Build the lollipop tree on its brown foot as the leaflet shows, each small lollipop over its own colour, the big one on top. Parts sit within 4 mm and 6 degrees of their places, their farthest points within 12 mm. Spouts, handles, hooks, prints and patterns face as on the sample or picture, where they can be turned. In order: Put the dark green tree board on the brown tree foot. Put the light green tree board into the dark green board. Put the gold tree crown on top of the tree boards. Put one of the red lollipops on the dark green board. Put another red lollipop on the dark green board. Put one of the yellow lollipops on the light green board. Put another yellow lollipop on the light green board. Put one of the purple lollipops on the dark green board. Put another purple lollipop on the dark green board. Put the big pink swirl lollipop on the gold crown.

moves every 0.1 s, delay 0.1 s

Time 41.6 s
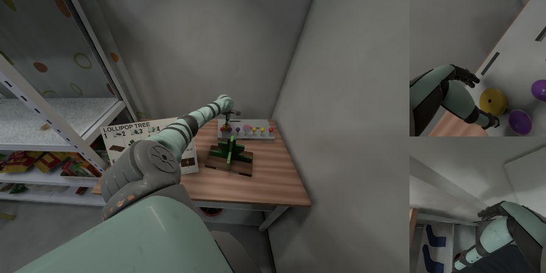C544 R561646202489527596573567489081t513490603i518589604m503590605e501586117 L531641425498600491475491404069t513502604i518420605m503419605e480584350 E556542

hold
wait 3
L499498499
hold
hold
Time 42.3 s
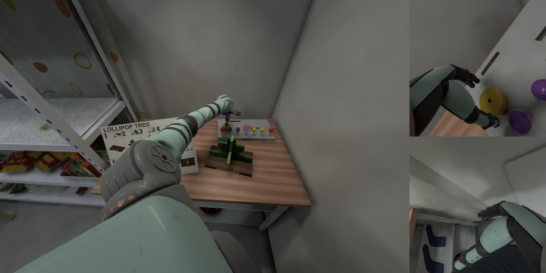C544 R561646202489527596573567489081t513490603i518589604m503590605e502586117 L531641425498600491475491404069t513502604i518420605m503419605e479584350 E556542

hold
L500503499500497500500t500494500i500506500m500506500
L499508499500494500500
L499512498501494500500t500494500i500506500m500505500
